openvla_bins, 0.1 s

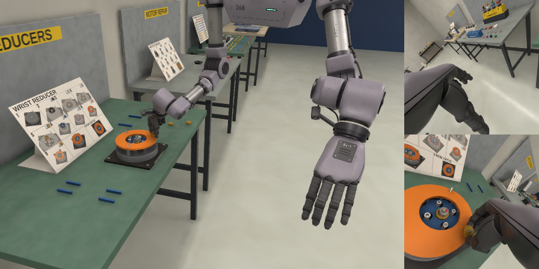R -210 -4 1297, -2 88 47, -42 -43 80, 16, tips 11 31 123, 22 64 126, 5 59 124, -12 43 55, -28 40 50. L 242 136 605, -2 89 46, 57 -37 73, 96, tips 15 12 123, 26 -105 124, 5 -106 125, -16 -106 122, -40 -102 103. Base. Camera 692, 3 -89 -46

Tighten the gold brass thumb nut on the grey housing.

128 128 128 128 135 132 2 129 128 128 128 128 128 128 129 129 128 128 128 128 128 128 128 128 128 128 128 128 255 128 128 128 128 128 128 128 128 128 128 128 128 128 128 128 128 128 128
